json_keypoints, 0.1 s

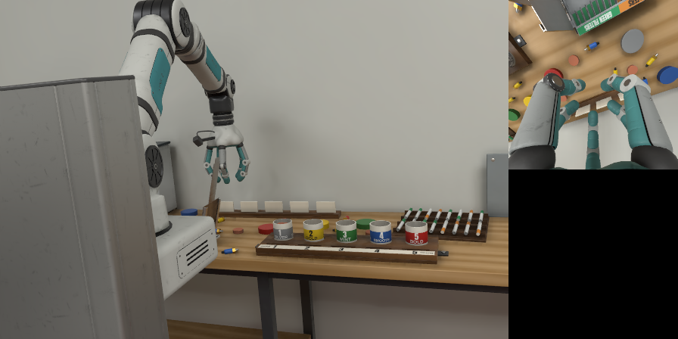R 692 113 148, 0 -1 -100, 98 21 -1, 50, tips 0 -33 146, 31 -10 146, 19 27 147, -20 26 146, -32 -10 147. Base. Camera -591 -510 427, 91 38 -18, 37 -92 -9
{"arm": {"points": [693.0, 114.1, 268.3, 658.3, 105.8, 148.5, 726.6, 120.5, 148.1], "thumb": [0.0, -33.2, 146.1], "index": [31.2, -10.4, 146.2], "middle": [19.3, 26.6, 146.7], "ring": [-19.5, 26.3, 146.4], "little": [-31.8, -10.0, 146.7]}, "base": [0.0, 0.0, 0.000]}

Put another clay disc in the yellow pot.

{"arm": {"points": [706.3, 161.4, 262.3, 671.3, 158.3, 142.3, 741.3, 164.3, 142.2], "thumb": [0.0, -32.4, 146.1], "index": [31.5, -10.6, 146.3], "middle": [18.7, 25.9, 146.0], "ring": [-19.8, 26.6, 146.5], "little": [-31.9, -10.4, 146.5]}, "base": [-0.2, -0.1, 0.000]}
